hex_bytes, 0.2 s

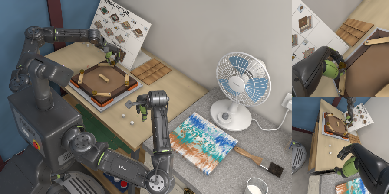R 65 994 902, 0 100 0, -27 0 96, 31, tips 15 24 124, 23 70 125, 6 70 125, -10 41 66, -21 39 59. L -99 1126 1420, -1 100 0, -85 -1 -53, 17, tips 17 -30 124, 24 -61 125, 6 -63 125, -10 -40 61, -21 -40 55. Base. Camera 1191, 6 70 71, 100 -8 0

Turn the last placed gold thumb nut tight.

800800800800800800ADF8008008008008008008008008008008008008008008008047FE7FF802801BECF9E8008008008008008008008008008017FA7ED7FB7FE7F0800800800
